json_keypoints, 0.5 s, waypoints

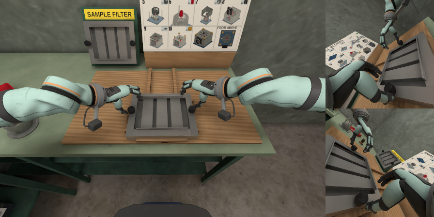R 502 -98 74, 21 22 -95, 66 69 30, 55, tips 13 6 105, 18 73 105, 3 74 105. L 475 105 74, 21 -22 -95, -67 68 -30, 56, tips 15 -5 105, 18 -74 105, 3 -74 105. Base. Head 0 40. Camera 187 1 424, 61 0 -79, 0 -100 0
{"right": {"points": [476.6, -124.0, 188.4, 476.8, -123.6, 62.7, 526.2, -71.8, 85.4], "thumb": [13.3, 5.7, 104.9], "index": [17.9, 73.2, 105.5], "middle": [3.3, 73.6, 105.3]}, "left": {"points": [449.9, 131.9, 188.7, 449.5, 131.3, 62.9, 499.8, 79.7, 85.7], "thumb": [15.3, -5.5, 104.6], "index": [18.1, -73.7, 105.2], "middle": [3.2, -73.6, 105.3]}, "base": [0.0, 0.0, 0.000], "head": [0.000, 0.698]}

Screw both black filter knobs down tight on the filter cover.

{"right": {"points": [466.9, -130.8, 187.4, 466.5, -130.6, 61.6, 516.5, -78.4, 84.3], "thumb": [13.1, 5.0, 104.9], "index": [17.9, 73.7, 104.8], "middle": [3.4, 73.3, 105.3]}, "left": {"points": [463.1, 138.3, 187.8, 462.1, 138.0, 61.9, 512.9, 86.0, 84.7], "thumb": [13.6, -4.8, 104.6], "index": [18.3, -73.1, 105.2], "middle": [3.3, -73.5, 105.4]}, "base": [0.0, -0.1, 0.000]}
